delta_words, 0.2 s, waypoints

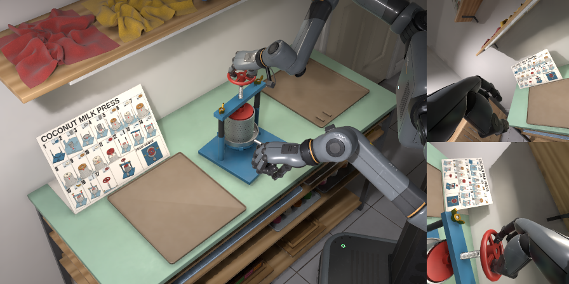R 96 1099 1442, -2 86 51, -96 -16 23, 17, tips 15 24 123, 26 70 125, 6 44 70, -13 41 63. L 132 1004 909, -33 94 7, 92 34 -20, 24, tips 17 -18 124, 26 -74 125, 6 -44 75, -13 -40 66. Base. Camera 2236, 0 70 71, 100 0 0

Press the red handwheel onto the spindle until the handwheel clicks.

R up 14 ccw 8 close 1t502502500i500499500m500500502r500500501 L down 1 tipaway 0 open 1t500501500i499500500m500500500r500500500
